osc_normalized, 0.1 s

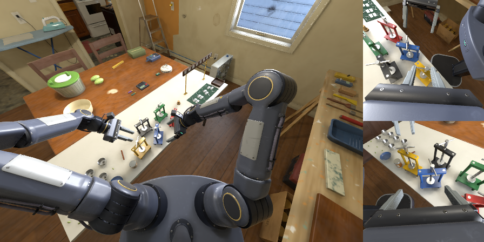R 420 67 151, 0 69 -73, 100 2 1, 110. L 372 266 192, 4 -68 -74, -99 -10 4, 37. Camera 46 -1 769, 59 -1 -81, -2 -100 0

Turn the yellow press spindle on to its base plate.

[-0.061, 0.074, 0.088, -0.109, -0.005, 0.015, -1.00, -0.028, 0.056, -0.043, -0.048, -0.006, -0.030, 0.33]
